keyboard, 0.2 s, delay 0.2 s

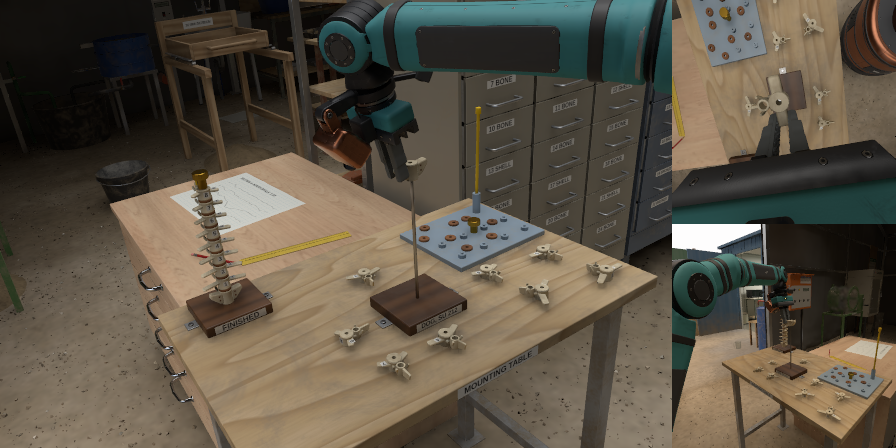R 63 331 861, 22 97 14, 54 0 -84, 13. Camera 605, -4 43 90, 99 10 0

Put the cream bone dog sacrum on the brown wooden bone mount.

> d1 f41 x12
